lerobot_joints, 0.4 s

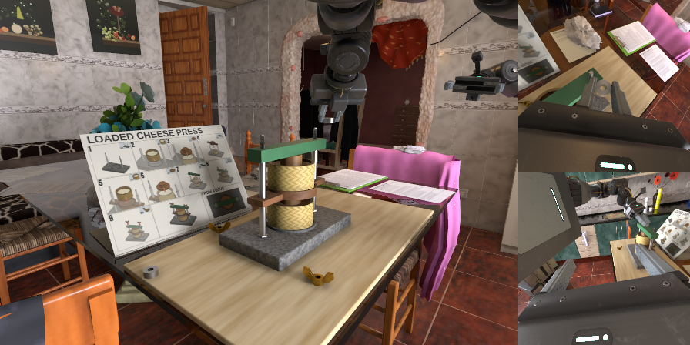R joints 42 43 -28 125 -58 39 -119, 359 -97 371, -35 93 -10, 93 36 10, 110. L joints 76 90 -76 142 -41 -16 -76, 443 348 301, 67 -39 -63, -51 -86 0, 27. Torso joints 777. Base. Camera -129 855 337, 86 -46 -23, -48 -88 -1
{"right_j1.pos": 42.0, "right_j2.pos": 42.9, "right_j3.pos": -28.3, "right_j4.pos": 124.9, "right_j5.pos": -57.8, "right_j6.pos": 38.6, "right_j7.pos": -119.3, "right_grip.pos": 100, "left_j1.pos": 75.9, "left_j2.pos": 90.3, "left_j3.pos": -75.5, "left_j4.pos": 141.9, "left_j5.pos": -41.2, "left_j6.pos": -16.1, "left_j7.pos": -75.8, "left_grip.pos": 24, "t1.pos": 776.9, "forward.pos": 0.0, "left.pos": 0.0, "turn_left.pos": 0.0}

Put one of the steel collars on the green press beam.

{"right_j1.pos": 42.0, "right_j2.pos": 42.9, "right_j3.pos": -28.2, "right_j4.pos": 125.0, "right_j5.pos": -57.8, "right_j6.pos": 38.6, "right_j7.pos": -119.2, "right_grip.pos": 100, "left_j1.pos": 75.2, "left_j2.pos": 86.8, "left_j3.pos": -75.3, "left_j4.pos": 137.2, "left_j5.pos": -41.0, "left_j6.pos": -16.1, "left_j7.pos": -77.8, "left_grip.pos": 0, "t1.pos": 776.9, "forward.pos": 0.1, "left.pos": 0.0, "turn_left.pos": 0.0}
